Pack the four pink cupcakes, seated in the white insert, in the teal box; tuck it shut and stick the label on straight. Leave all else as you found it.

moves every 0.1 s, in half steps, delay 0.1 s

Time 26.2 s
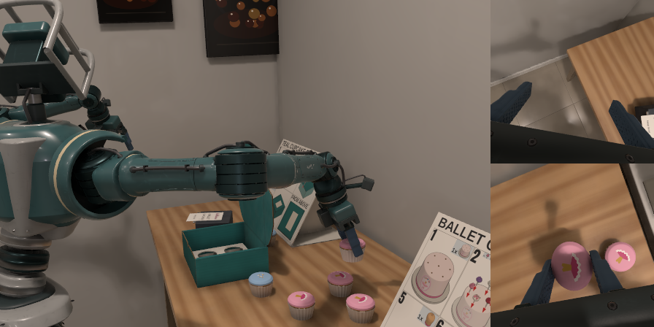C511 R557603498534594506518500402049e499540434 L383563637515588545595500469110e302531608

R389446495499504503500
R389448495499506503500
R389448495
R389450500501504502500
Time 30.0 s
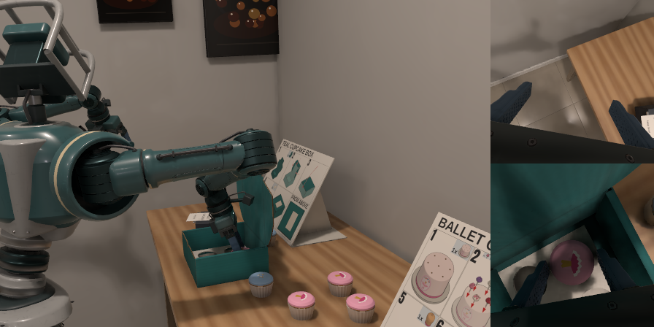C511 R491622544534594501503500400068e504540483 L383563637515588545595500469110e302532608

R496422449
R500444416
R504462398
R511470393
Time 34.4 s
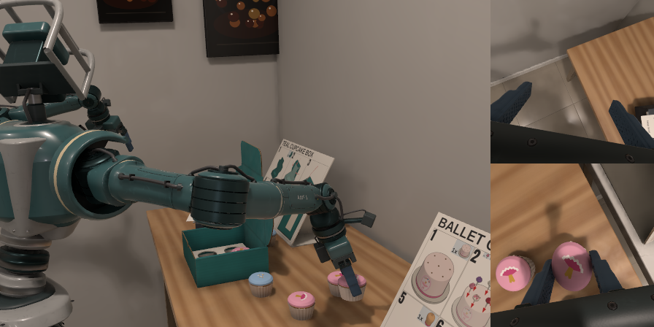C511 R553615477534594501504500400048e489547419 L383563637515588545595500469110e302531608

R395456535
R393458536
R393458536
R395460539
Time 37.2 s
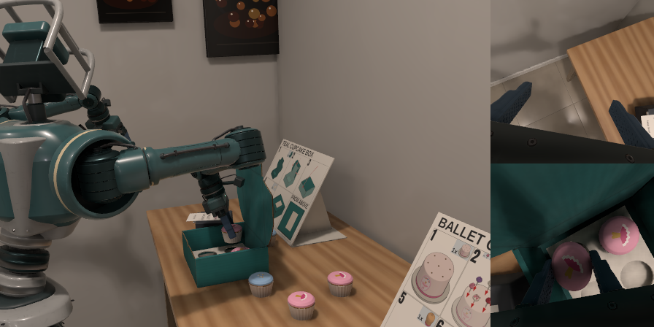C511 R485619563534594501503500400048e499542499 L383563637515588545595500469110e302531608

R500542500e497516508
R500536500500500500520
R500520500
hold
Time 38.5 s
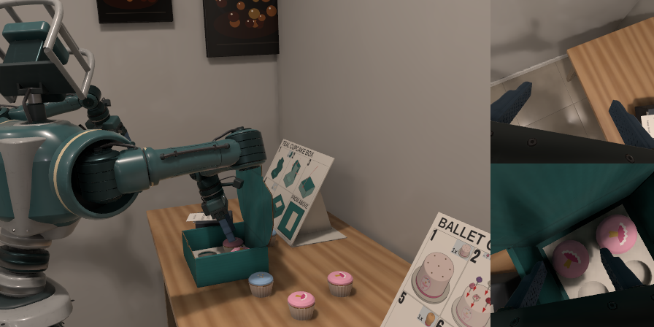C511 R485615562534594501504500400076e499542499 L383563637515588545595500469110e302531608

R523448414e525466413
R532464396e525478390
R532468391e518484380
R532472391
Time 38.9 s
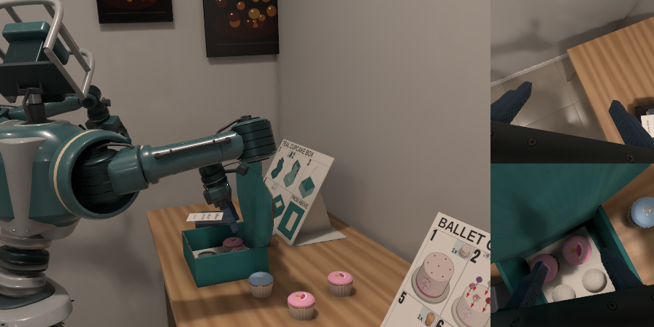C511 R490603543534594502504501400076e504534480 L383563637515588545595500469110e302531608

R532472391
R534472391
R534472391
R532472391
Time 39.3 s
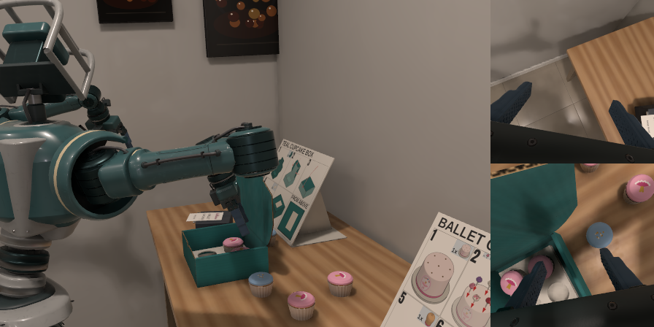C511 R497596519534594502504501400076e504534452 L383563637515588545595500469110e302531608

R535470392
R550472401
R568476419
R589486460
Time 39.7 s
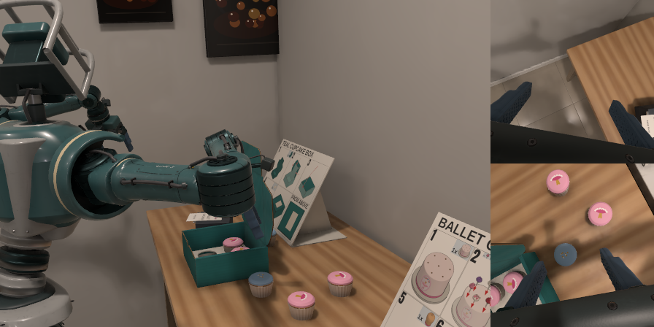C511 R506590497534594502504501400076e493542423 L383563636515588545595500469110e302531608

R606494498
R611504524
R605516534e531474552
R570548535
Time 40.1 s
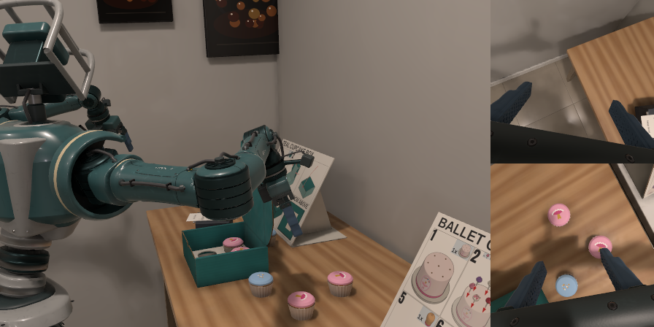C511 R529589497534594502504500400076e492543422 L383563637515588545595500469110e302531608

R531576532
R503578521
R491558513
R490532507
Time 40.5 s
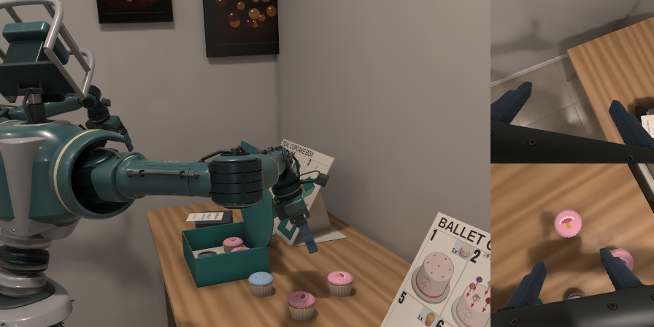C511 R535603503534594501503500400076e497542430 L383563637515588545595500469110e302531608

R496512502
hold
R500500500
R503502501
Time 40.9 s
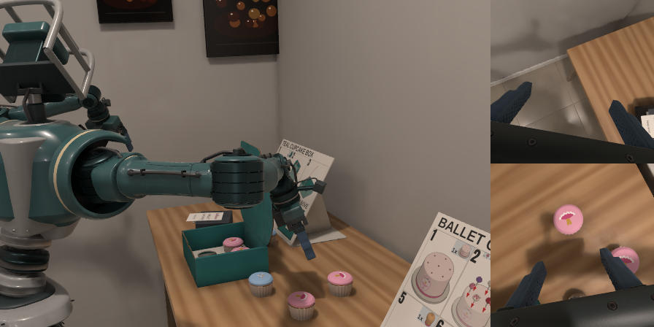C511 R534606503534594501503500400076e497542431 L383563637515588545595500469110e302531608

R513512500
R529524500
R545538501
R555550503
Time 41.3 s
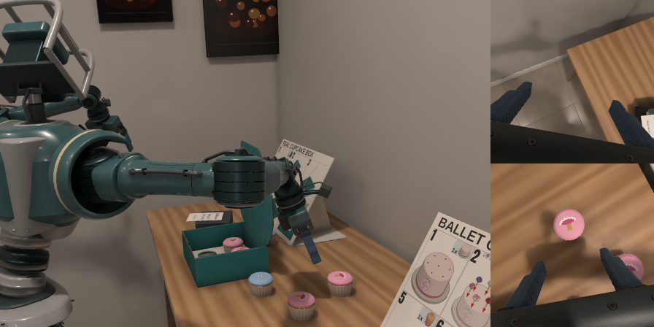C511 R538610503534594501503500400076e498542432 L383563637515588545595500469110e302531608

R554552501e515500535
R547550500
R536544501
R527542500
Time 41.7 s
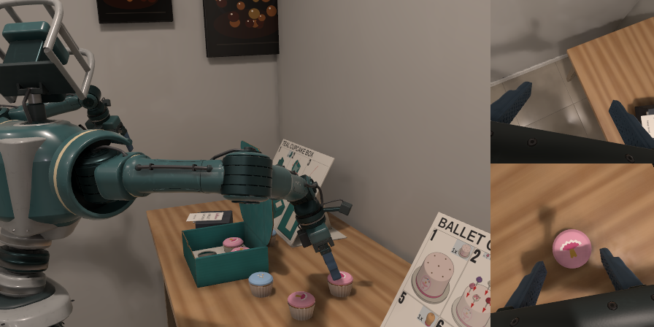C511 R549621504534594501503500400076e501543438 L383563637515588545595500469110e302531608

R520540499
R513534500500500500471
R507520501
hold
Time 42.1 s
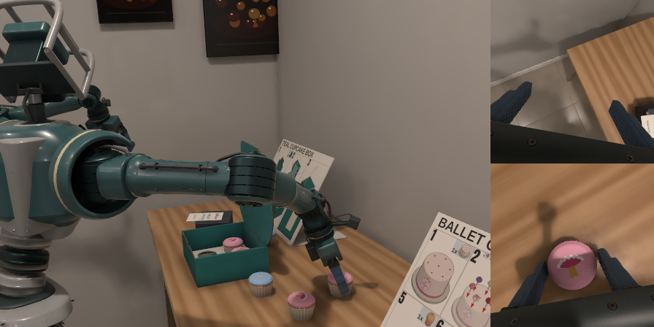C511 R553629504534594501503500400066e502545443 L383563637515588545595500469110e302531608

hold
hold
hold
hold
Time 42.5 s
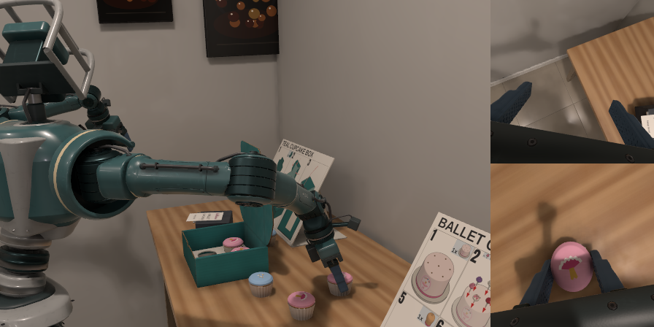C511 R553629504534594501503500400050e502546443 L383563637515588545595500469110e302531608

hold
R500496500
R500476500500500500497
R496452497
R479432488
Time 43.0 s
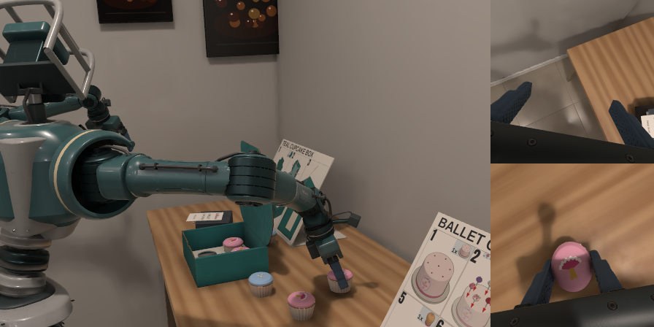C511 R553626504534594501503500400049e502545443 L383563637515588545595500469110e302531608

R458420473
R436428460
R420444448
R410452446
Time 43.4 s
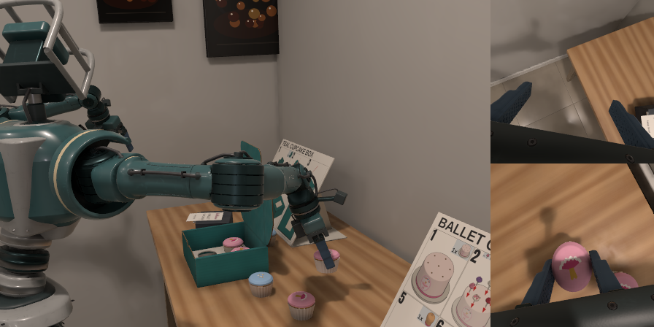C511 R542610497535594502504500400048e497543430 L383563637515588545595500469110e302531608

R407452449
R400456463
R397462483
R396474514
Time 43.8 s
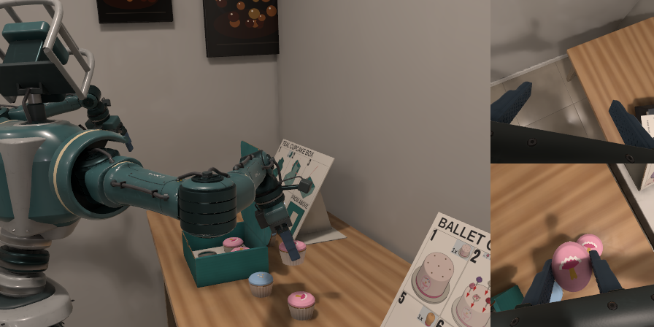C511 R521600488535594502504500400048e486547415 L383563636515588545595500469110e302531608

R398486542
R408498568
R418506584e570456604
R426512591e568448629
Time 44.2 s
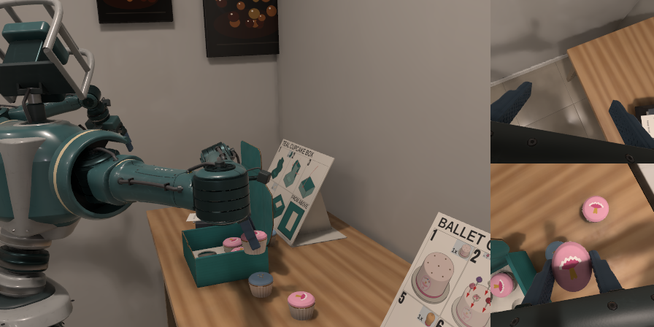C511 R500597499535594501504500400048e491545421 L383563636515588545595500469110e302531608

R429512592e558452639
R427514593e544468647
R429512592e526476652
R430514591e510482646
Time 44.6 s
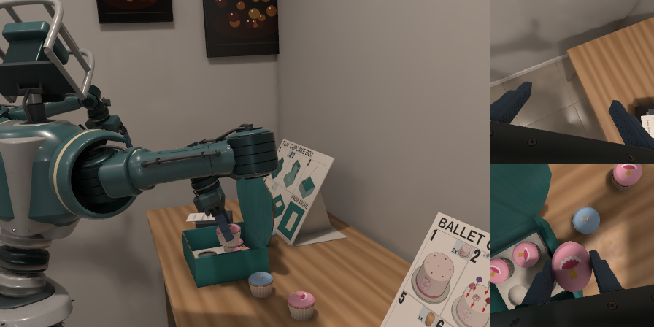C511 R484600519534594500503499400048e504535452 L383563637515588545595500469110e302531608

R433512587e495492638
R445510571e487498608
R462508549
R479504526503500501500
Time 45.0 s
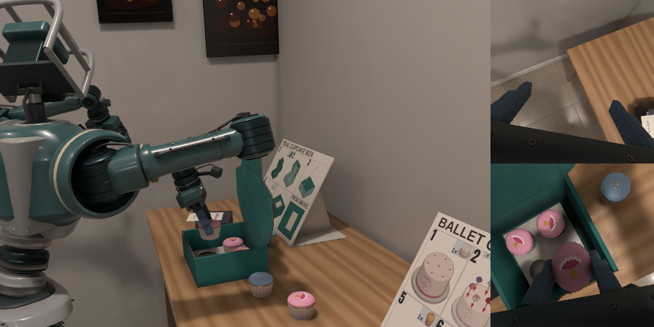C511 R471602536534594500503499400048e504532481 L383563637515588545595500469110e302531608

hold
hold
hold
R507522501
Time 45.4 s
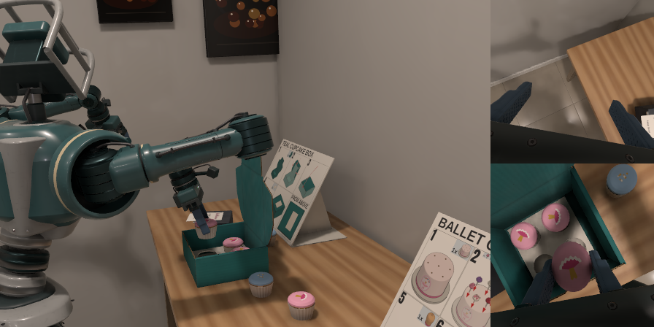C511 R470603538534594501503500400048e503533486 L383563637515588545595500469110e302531608

R514548502
R515570504
R513578505
R508568503e499530512
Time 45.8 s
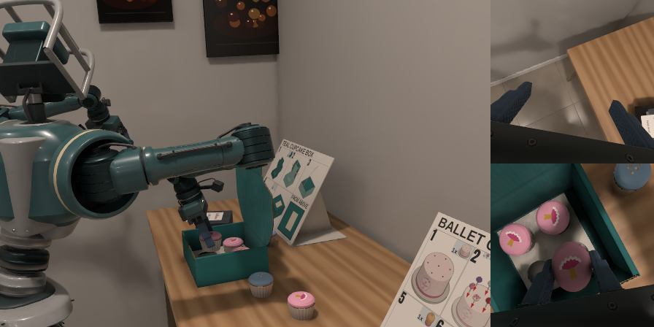C511 R472615538534594501503500400048e503538486 L383563637515588545595500469110e302531608

R502554499
R500542500
R500536500500498500520
R500520500
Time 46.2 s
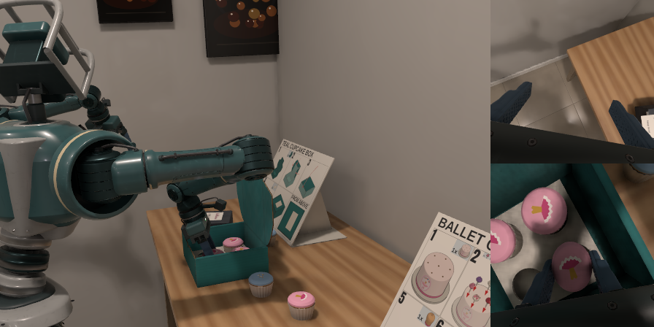C511 R473626539534594501503500400049e503545488 L383563637515588545595500469110e302531608

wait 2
R500500500
hold
R500496500
R497474499
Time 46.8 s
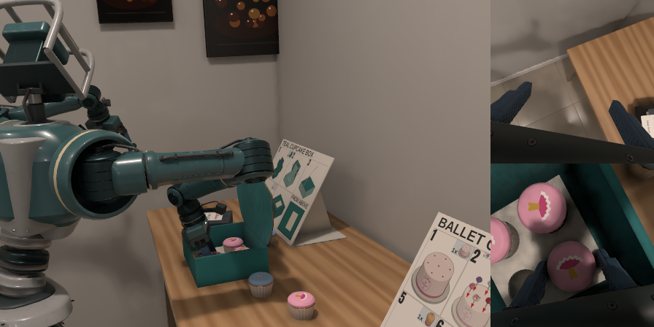C511 R473628538534594501504500400068e503547489 L383563637515588545595500469110e302531608

R495448498500500500508
R495418494
R501398484e504440467
R522408458499500503500e509444427
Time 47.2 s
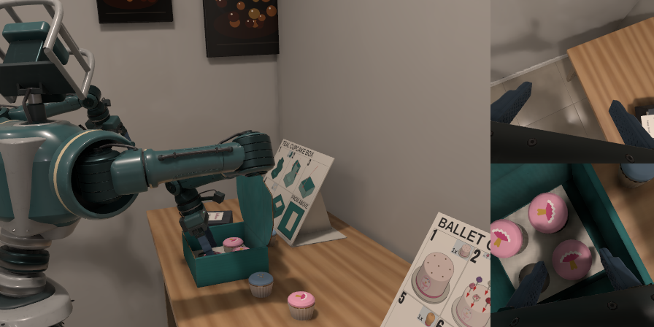C511 R472617538534594501504500400076e504541486 L383563637515588545595500469110e302531608

R547436431498498505500
R562468413500496509500
R570492405498496510500
R571506402497496508500
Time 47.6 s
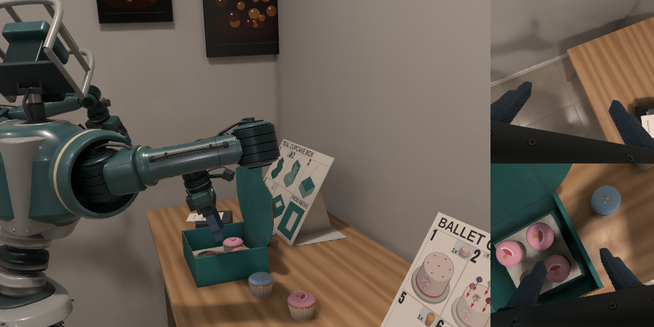C511 R481602524530595502506501400076e505534462 L383563637515588545595500469110e302531608

R571510402497496508500
R571512402497496508500
R572514401497496508500
R571514402499496507500
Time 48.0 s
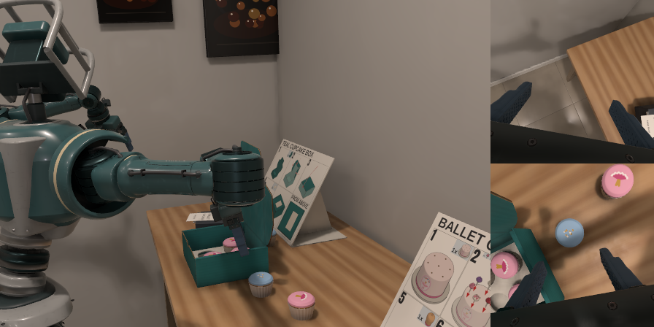C511 R497604503524597502509500400076e495543428 L383563637515588545595500469110e302531608

R568512405499498507500
R553508426498498505500e447528450
R539506446497498504500
R520504473
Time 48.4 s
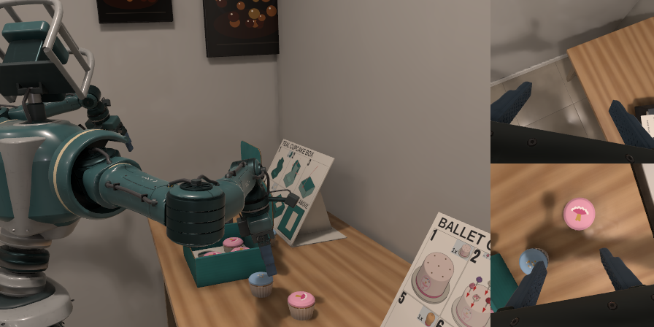C511 R511606483518598503512501401076e480550409 L383563636515588545595500469110e302531608

hold
hold
hold
R516516501
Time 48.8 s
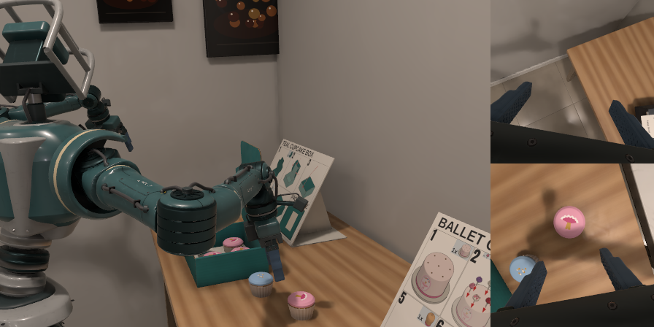C511 R513607480517598502512500401076e478551408 L383563637515588545595500469110e302531608

R532536502
R544554503
R548562504
R541560503
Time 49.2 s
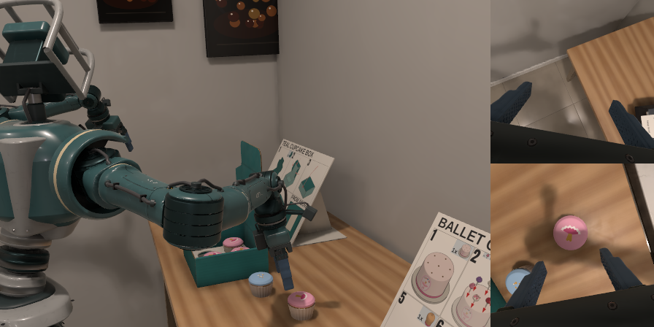C511 R519614480517598502512500401076e481550410 L383563637515588545595500469110e302531608

R528552502
R516546501
R509542500500500500471
R504526500
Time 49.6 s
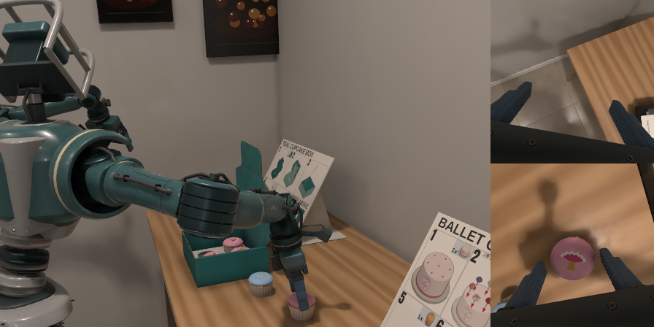C511 R526626481517598502512500401076e486548415 L383563637515588545595500469110e302531608

hold
hold
hold
hold
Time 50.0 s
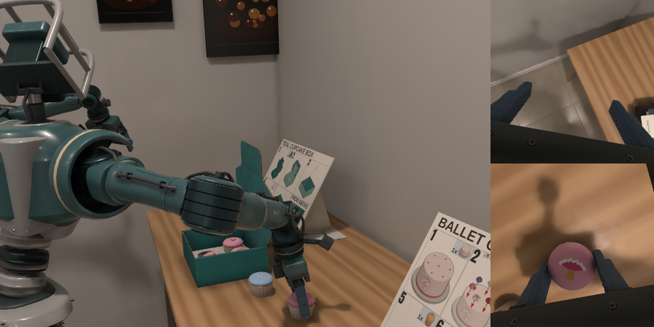C511 R527629481517599502512500401055e487548416 L383563637515588545595500469110e302531608

hold
hold
R500496500
R500476500
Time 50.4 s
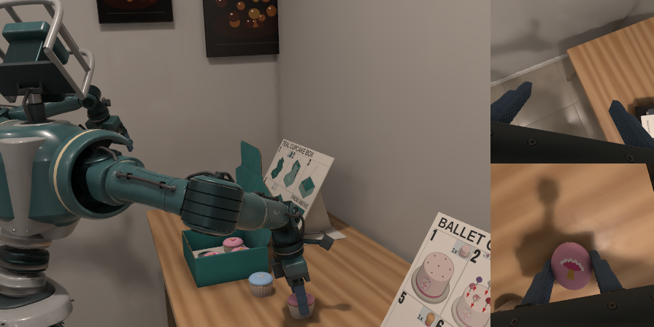C511 R527629481517599502512500401049e487548416 L383563637515588545595500469110e302531608

R497454504
R480434518
R461426534
R441440553500502500500
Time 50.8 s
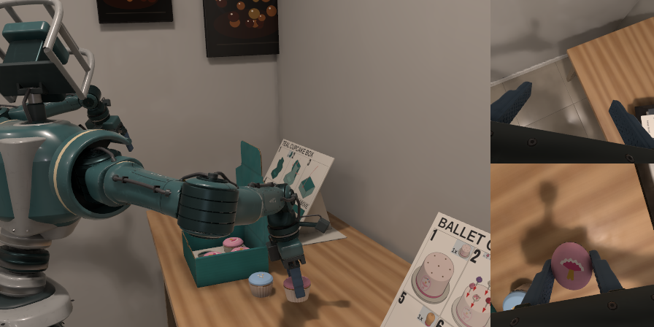C511 R524618483517598502512500401049e486548415 L383563637515588545595500469110e302531608

R425456569
R420466574500504500500
R418468575
R419472576500502500500e545470576
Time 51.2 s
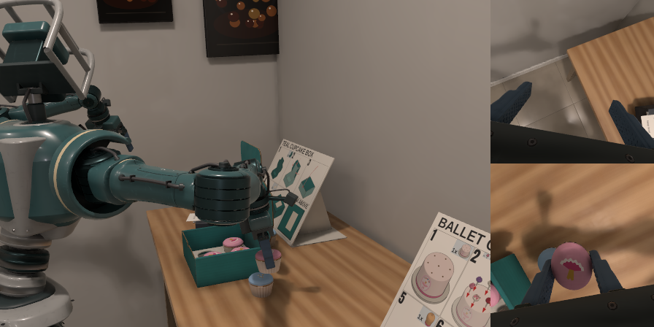C511 R507608498518598502510500400049e491545421 L383563637515588545595500469110e302531608

R423474579501502502500e546464591
R427478584501504502500e543464604
R426484586e535466620
R430488591502502499500e526468627
